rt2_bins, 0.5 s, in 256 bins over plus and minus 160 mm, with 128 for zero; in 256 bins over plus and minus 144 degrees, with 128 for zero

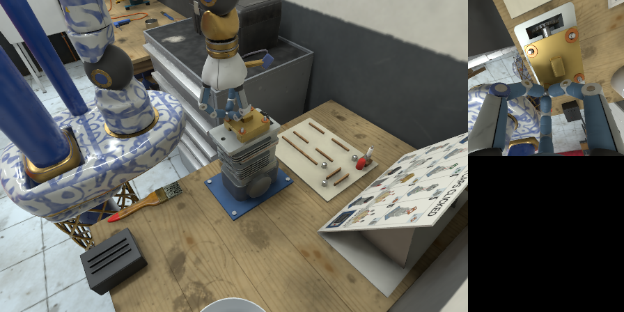R 229 -278 259, 1 1 -100, -76 -65 -1, 9, tips 0 -12 132, 11 7 133, -11 6 133. Base. Camera -11 -678 622, 36 58 -73, 82 -57 -4

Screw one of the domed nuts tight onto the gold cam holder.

0 128 128 128 128 129 76 255 128 128 128 128 128 128 128 128 128 128 128 128
